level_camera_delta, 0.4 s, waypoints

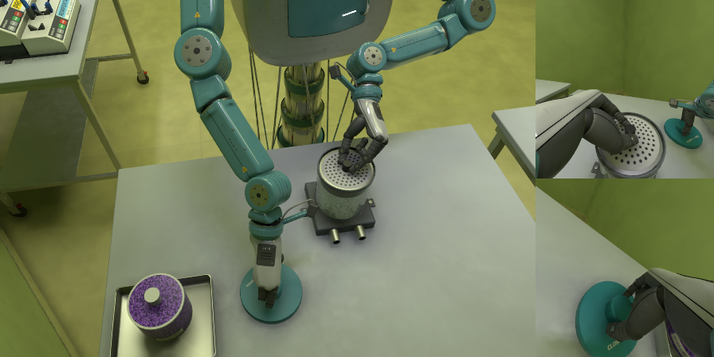R -14 777 308, 0 100 0, -13 0 -99, 34, tips 16 13 124, 15 80 125, 6 44 74. L 155 640 522, -51 71 -48, -63 7 77, 7, tips 16 -30 124, 15 -61 126, 7 -45 63. Base. Camera 810, -2 80 60, 100 3 0

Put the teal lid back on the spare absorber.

R500499500500500499491t500506500i500492500m500500500 L500501500500500500508t500507500i500493499m500500502 B500499500
